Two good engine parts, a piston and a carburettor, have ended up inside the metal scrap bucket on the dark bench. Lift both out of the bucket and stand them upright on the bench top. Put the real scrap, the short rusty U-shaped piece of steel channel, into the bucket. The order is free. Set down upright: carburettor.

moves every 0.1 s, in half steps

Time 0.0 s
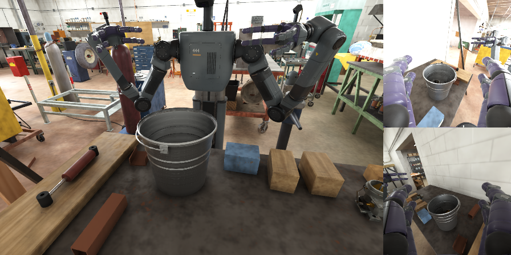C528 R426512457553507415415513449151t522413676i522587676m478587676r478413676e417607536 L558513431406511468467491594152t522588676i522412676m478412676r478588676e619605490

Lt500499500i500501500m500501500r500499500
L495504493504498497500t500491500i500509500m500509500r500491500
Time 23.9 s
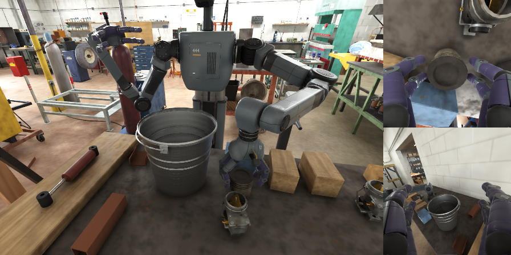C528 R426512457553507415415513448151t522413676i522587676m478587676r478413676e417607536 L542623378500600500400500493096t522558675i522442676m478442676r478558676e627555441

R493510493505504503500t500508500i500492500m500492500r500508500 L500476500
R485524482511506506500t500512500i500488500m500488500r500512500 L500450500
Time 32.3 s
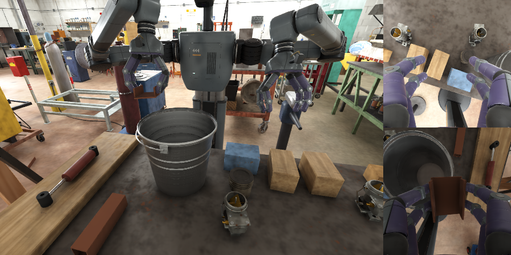C528 R461550414495597476400497506069t522457676i522546676m478546676r478457675e386532488 L575563398500591458400498494097t522558676i522442676m478442676r478558676e660527485

R591522452507498491500e539450445
R587520453507498491500e543468444
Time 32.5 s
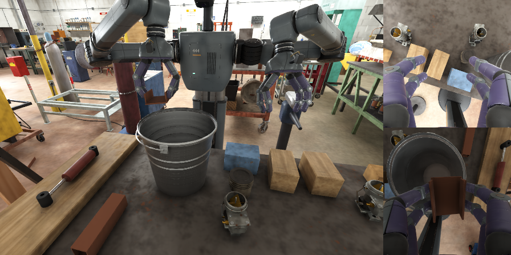C528 R471553408498598479400499505069t522457676i522546676m478546676r478457675e390527482 L575563398500591458400498494097t522558676i522442676m478442676r478558676e660527485

R584520455505498491500e551488441
R571516462505498493500
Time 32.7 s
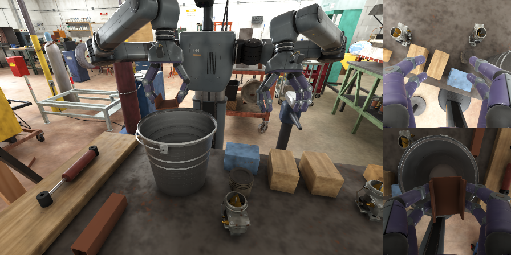C528 R480555404501598482400501504069t522457676i522546676m478546676r478457675e396525475 L575563398500591458400498494097t522558676i522442676m478442676r478558676e660527485

R554512471503500493500
R530506485
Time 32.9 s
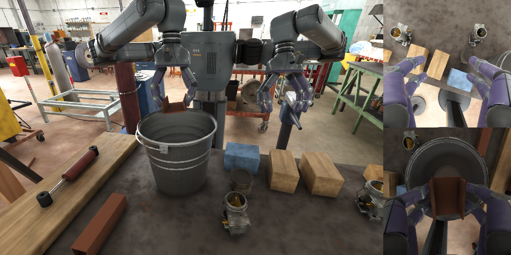C528 R485557400502599483400503505069t522457676i522546676m478546676r478457675e400525470 L576563398500591458400498494097t522558676i522442676m478442676r478558676e660527485

R510500498
R498496502500500498500
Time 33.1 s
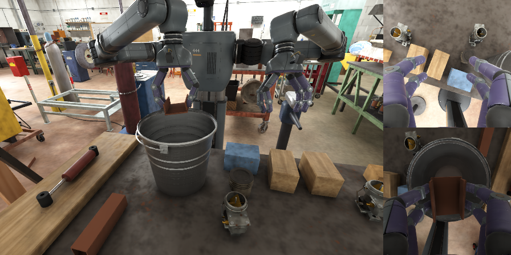C528 R485557400502598483400503505069t522458676i522546676m478546676r478457675e401526469 L575563398500591458400498494097t522558676i522442676m478442676r478558676e660527485

R498494502
R500496502
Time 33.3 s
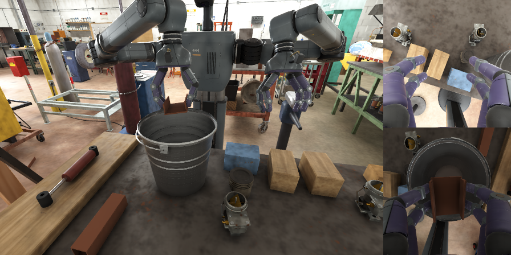C528 R485557401503598483400504505069t522458676i522546676m478546676r478457675e401526469 L575563398500591458400498494097t522558676i522442676m478442676r478558676e660527485

R502512498
R501532496503500504500
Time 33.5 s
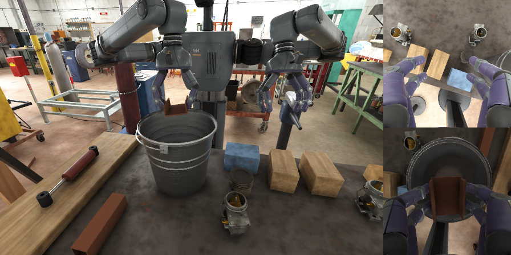C528 R485559400502599483400503505069t522458676i522546676m478546676r478457675e401526470 L576563398500591458400498494097t522558676i522442676m478442676r478558676e660527485

R503558491503500508500
R502578488503500508500
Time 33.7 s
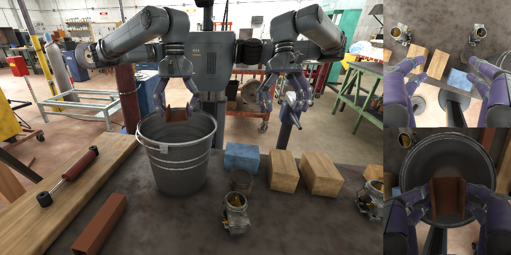C528 R485567399499599484400500505069t522457676i522546676m478546676r478457675e402528469 L575563398500591458400498494097t522558676i522442676m478442676r478558676e660527485

R504592487506500509500
R504594485506500509500
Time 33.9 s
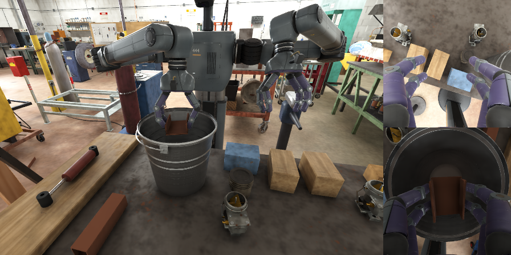C528 R486578397496599487400497505069t522457676i522546676m478546676r478457675e403531467 L575563398500591458400498494097t522558676i522442676m478442676r478558676e660527485

R504596487504500510500
R504596487504500510500
